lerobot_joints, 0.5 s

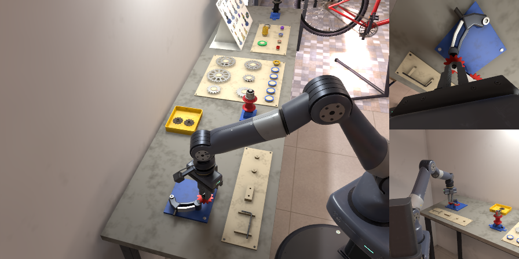R joints 31 49 63 -1 69 133, 532 -290 76, -1 0 -100, 26 -96 0, 16. Torso joints 512. Base. Camera 838 255 929, -34 -66 -67, -87 49 -4
{"j1.pos": 31.4, "j2.pos": 48.6, "j3.pos": 62.9, "j4.pos": -0.5, "j5.pos": 68.9, "j6.pos": 133.5, "grip.pos": 15, "t1.pos": 512.5, "forward.pos": 0.0, "left.pos": 0.0, "turn_left.pos": 0.0}

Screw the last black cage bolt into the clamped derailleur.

{"j1.pos": 31.4, "j2.pos": 48.5, "j3.pos": 63.3, "j4.pos": -0.4, "j5.pos": 68.4, "j6.pos": 65.0, "grip.pos": 15, "t1.pos": 512.5, "forward.pos": -0.1, "left.pos": -0.2, "turn_left.pos": 0.0}
